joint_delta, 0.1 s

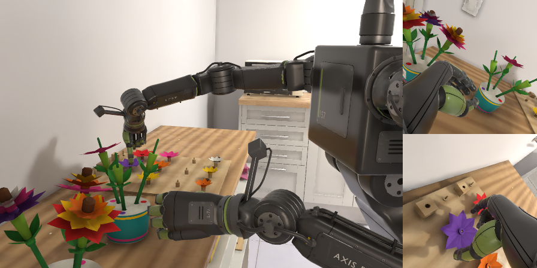R joints 82 43 -95 66 -126 91 -70, 583 -424 53, -1 0 -100, 13 -99 0, 56, tips 15 -1 125, 15 95 125, 6 44 74, -10 40 66, -22 39 60. L joints -4 45 -12 127 43 -28 69, 448 141 130, 30 -87 -40, -95 -25 -16, 11, tips 15 -34 124, 21 -60 125, 4 -60 125, -12 -60 122, -28 -62 109. Torso joints 465. Base. Camera 442 786 419, -7 -97 -23, -100 7 1

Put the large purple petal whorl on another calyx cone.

R481496498491496478511499i500500500m500500500r500500500l500500500 L500500500500500500500499t500500500i500500500m500500500r500500500l500500500 B500500500
